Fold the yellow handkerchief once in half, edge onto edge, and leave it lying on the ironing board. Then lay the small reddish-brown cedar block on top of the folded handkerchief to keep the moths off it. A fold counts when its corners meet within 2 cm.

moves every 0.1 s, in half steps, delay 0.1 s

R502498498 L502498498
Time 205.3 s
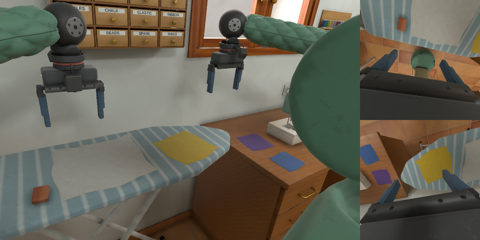C524 R538561454500600500414500448110e661525437 L435566384500600500586500552110e370531278

R500502498500496500500 L505502503500504500500
R496510501500488500500 L511508512500508500500
R493522506502480502500 L518518525502514500500
R492530510502474502500 L526524535502520502500
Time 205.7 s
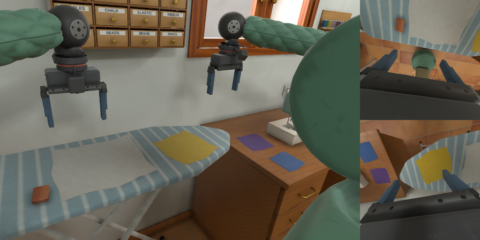C524 R537563455500600500418500443110e661526437 L437567386500600500588500548110e370532280

R492536512502468502500 L531530542502524502500
R490540512500464502495 L534534546502526502495
R490544512500462502500e489520515 L535534548504526499500e509510561
R490542512503464503494 L533534548504526499490e511510561
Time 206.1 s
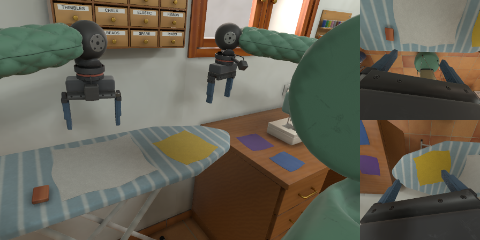C524 R535572458499600501434500425105e660531440 L443575396499600501595500531110e371533291

R488540511503462503500 L534534546504528499500e511516563
R488540511500462502493 L535534548504528501493e512522565
R486542513500462502500 L535534550504528501500e514520567
R487542515500462502492 L535534550504526499493e516520564
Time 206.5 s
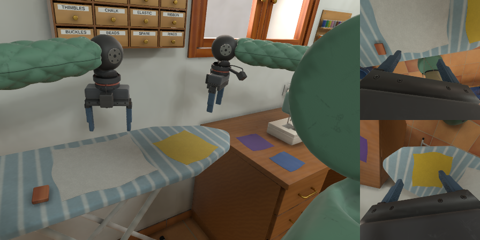C524 R533582461496600501459499409092e660535442 L451582407500600504599500511093e374535303

R487540515501464504500 L532532546502526500500e518522564
R486540513503464503492 L532534546504528499493e517526562
R484540514500462502500 L535532548504528499500e519524561
R485538515500464502493 L533532548504526499492
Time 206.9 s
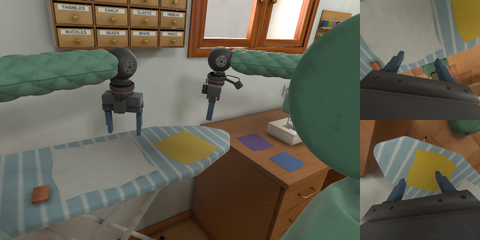C524 R530592465494600500486499401076e658540444 L458591418501600506600499490079e378539316

R485540517501462504500 L535532550504526499500
R485538517501462504493 L535532548503526497495
R483536518500464502500 L535530548503528497500
R481534518500464502495e471516516 L532530546502526500495e527526558
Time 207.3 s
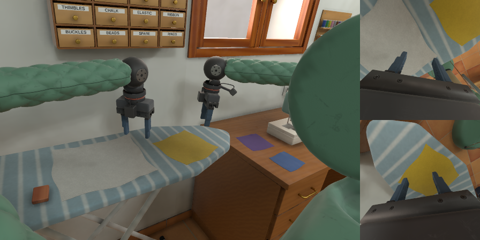C524 R527601470493600498515499401062e655545447 L466598430504600507595498470066e382544328

R480534521498462502500 L535530548502526500500e531524561
R480530523498464502500 L535530550504526499500e531530559
R477526527498464502500 L536530552503528497500e533530558
R474518532500464502500 L535526550503528497500e532532555
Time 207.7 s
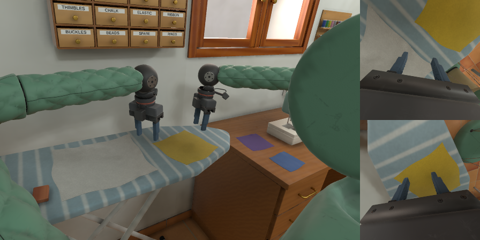C524 R522609475492600494542498409057e651548450 L474606441506600507587499451061e388548339

R470510533500462502500 L537522551503528497500e537532558
R470506533498462502497 L537518551504526499497
R472512532498470502500 L538516553502522500497
R472522532500478502497 L541522559502516500500
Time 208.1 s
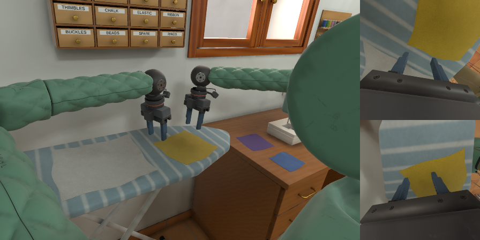C524 R516612483493599491565498424057e643550453 L482611453509599507575498434058e395553350

R476528530500486502500 L536528554502510500500
R482528520 L526532535e533528538
R490522508 L516528517e522524526
R494510501 L506518507e514522517
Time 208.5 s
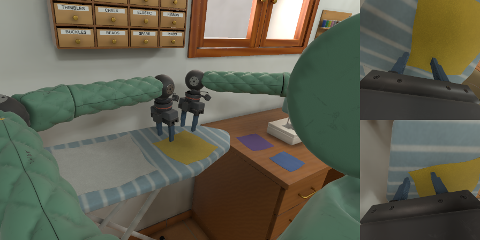C524 R511619489492599490572498430054e636554456 L489618464509599507571498430058e404557361

R498504498 L502508502e508518510
Le508510509
hold
hold
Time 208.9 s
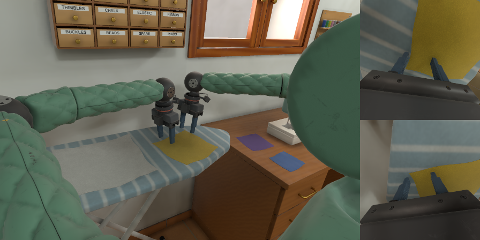C524 R511620489492599490572499430054e636555456 L489620465509599507571498430058e405559362

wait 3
R499494494 L499494494
R499492494
hold
hold
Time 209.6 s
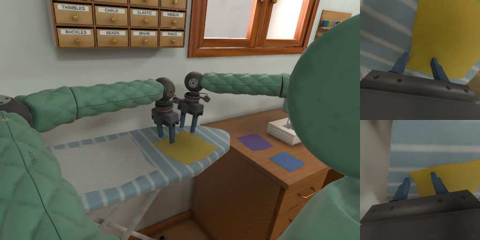C524 R511620489492599490571499430054e636555456 L489620464509599507571498430058e404558362

hold
R500500498 L500500498
R498510500 L502508502
R498516500 L505514503500498498500
R500512500 L504512501
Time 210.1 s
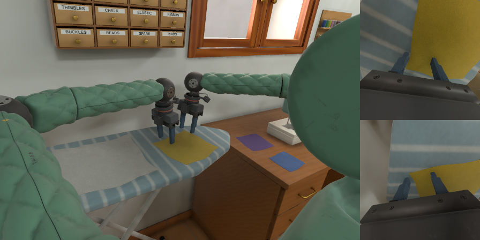C524 R511621489492599490571499430054e636555456 L490621465509599507571498430058e405559362

R500506498 L502508500
R499504496 L500504498
R499504494 L499504496
R499506494 L500506498
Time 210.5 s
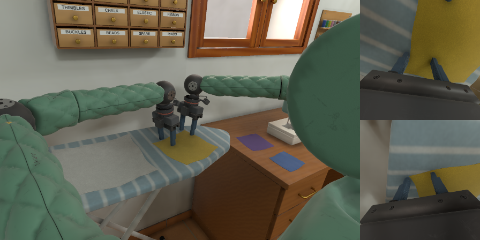C524 R511623490492599490571499430054e635556456 L490623465510599507572498430058e405561363

L500506498500500500500
hold
R497506497500500500460 L500506498500500500460
hold
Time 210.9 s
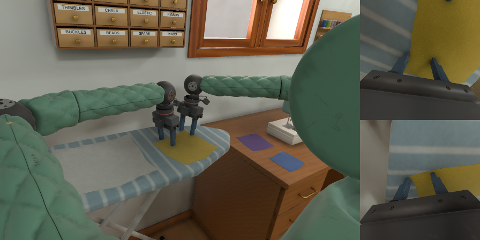C524 R511623490493599490572498430053e635556457 L490623465510599508572498430058e405561363

R499504496
hold
hold
hold
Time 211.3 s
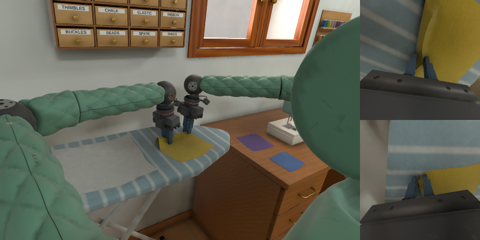C524 R511623489493599490572498430015e635557457 L491623465510599508572498430019e405561363

hold
L496506499
hold
L496506499500500500497
L496506499500500500496
L496506499500500502508
hold
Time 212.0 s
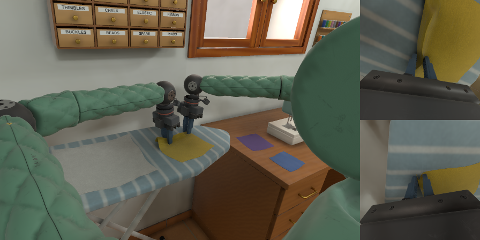C524 R511623489493599490572498430015e635557457 L491623465510599507572498430016e405561363

R500498498500500500500 L500498498500500500500
hold
hold
hold
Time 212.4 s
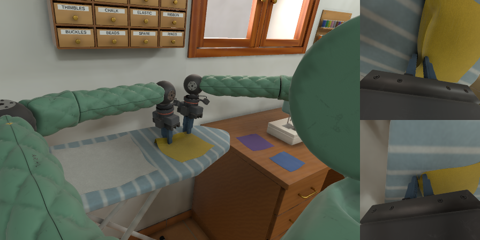C524 R511623489494599489572497430014e635557457 L491623465510599507572497430018e405561363

L499498496
hold
hold
R500498498502500500493 L499498496500500500491
R500498498502500500493 L500498498500500500491
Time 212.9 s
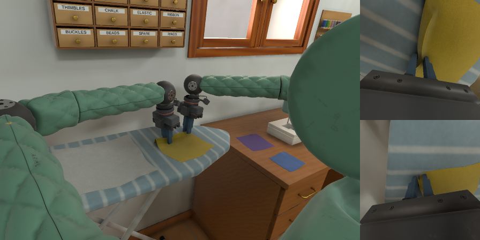C524 R511623489493599489572497430014e635557457 L491623465510599507572498430017e405561363

R500498498500500500493 L498498498500500500495
hold
R498498498500500500495
hold
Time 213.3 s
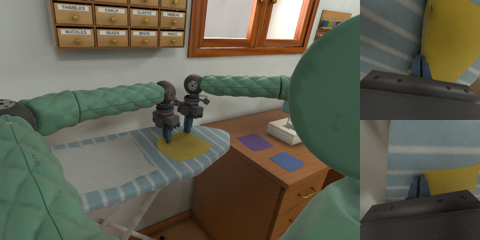C524 R511623489493599489572497430005e635557456 L491623465510599507572497430002e405561363

L499498496
R500498498
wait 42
R500496498
R501490496 L501490496
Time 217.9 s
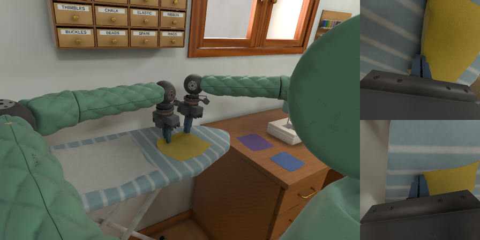C524 R511623489493599489572497430002e635557457 L491623465510599507572498430002e405561363

R503480493502500502500 L501482494502500502500
R506468489508500507500 L504472491508500507500
R508462482513502512500 L506466489513502512500
R515462476518502517500 L511464485518502517500
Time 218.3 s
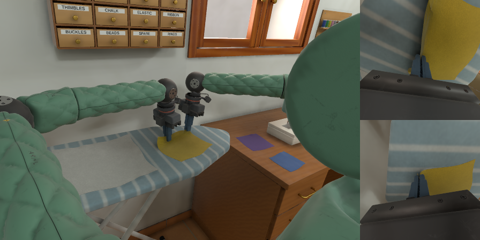C524 R512619488490599493571502430002e638556456 L491619464507599511572502430002e405559362

R520468471523502522500e557502482 L514466481521502520500e510458498
R522476467523502522500e563508478 L517472474521502522500
R525484464523502522500e564514476 L518478470523502524500
R525496464521500522500e564520474 L518492470523502522500
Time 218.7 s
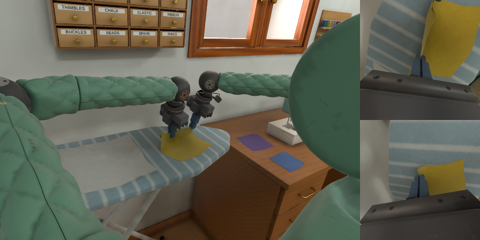C524 R516613482475596509568525431002e652555451 L495613460492596526568524431002e406548360

R525504462521500522500 L518504468521502522500
R523510464521502522500 L516512470521500522500
R522518467523502522500 L515518472521502520500
R519522473521502520500 L513522477520502518500
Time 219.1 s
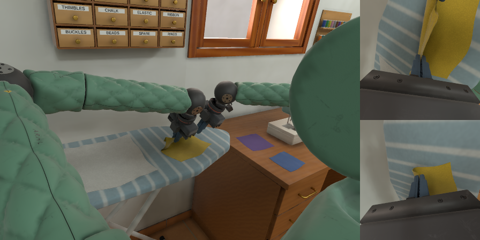C524 R522615474459588525561547436002e667560444 L498615454477588542562547436002e408541360

R514522479516502517500 L511522483518502517500
R509520484513500512500 L506518489513500514500
R506514489510500508500 L502512491508500510500
R503504493505500505500
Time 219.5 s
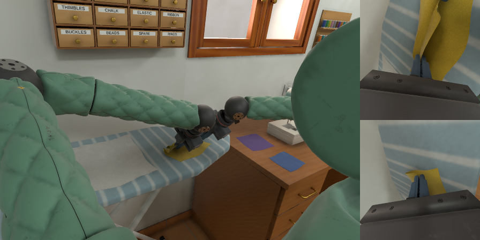C524 R525620471450579535555560442002e677566439 L500620451468579552555560442002e412540363

hold
hold
L500498498
L500498498
L500498498502500500500
